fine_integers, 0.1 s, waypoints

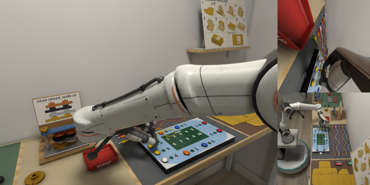R 546 -7 52, -32 -77 -56, 90 -42 6, 0, tips 24 53 155, 26 77 157, 10 63 94, -14 59 84, -31 57 76. Base. Camera 91 312 419, 84 -45 -31, -48 -88 -3
54616,-717,5221,20213,12435,-10262,0,2407,5299,15479,2613,7728,15671,950,6296,9388,-1422,5884,8363,-3068,5722,7597,0,0,0

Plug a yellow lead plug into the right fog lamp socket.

54494,-699,4871,20204,11991,-9733,93,2506,6149,15129,2763,6828,15221,951,6295,9193,-1422,6034,8213,-3018,5822,7447,47,32,-1
